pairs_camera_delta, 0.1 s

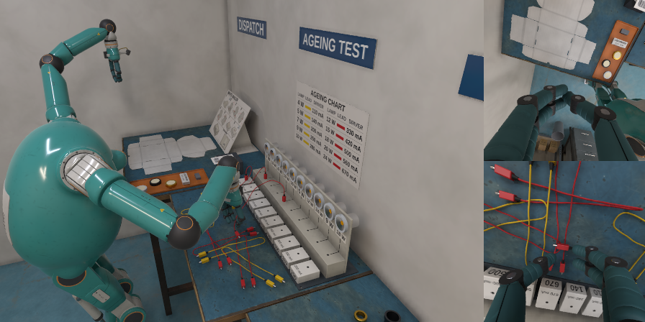R -27 222 1231, 7 87 48, -61 -34 72, 24, tips 0 -21 145, 12 20 146, -12 20 146. L -604 -402 1635, 4 89 45, 54 36 -76, 0, tips 0 6 145, 12 -3 146, -12 -3 146. Base. Camera 824, -3 -89 -45

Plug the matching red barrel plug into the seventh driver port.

R: position x=+1 y=-3 z=+1 rotation rx=+0.7 ry=+14.9 rz=+8.1 grip=+1 thumb thumb_x=+0 thumb_y=+0 thumb_z=+0 index index_x=+0 index_y=+0 index_z=+0 middle middle_x=+0 middle_y=+1 middle_z=+0 | L: position x=+0 y=+0 z=+0 grip=+1 thumb thumb_x=+0 thumb_y=-2 thumb_z=-1 index index_x=+0 index_y=+1 index_z=-1 middle middle_x=+0 middle_y=+1 middle_z=-1 | base forward=+0 left=+0 turn_left=+0.0
